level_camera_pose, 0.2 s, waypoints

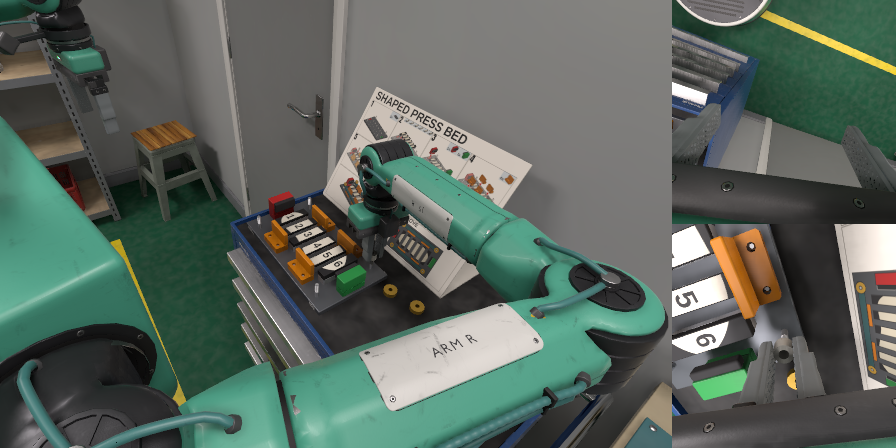R 101 533 548, 0 100 -1, 88 1 47, 17. L -428 318 665, 0 100 0, -73 0 69, 110. Base. Camera 593, 3 64 76, 100 -5 0
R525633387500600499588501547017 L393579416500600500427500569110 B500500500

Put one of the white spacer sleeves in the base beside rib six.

R525634387499600499594501534008
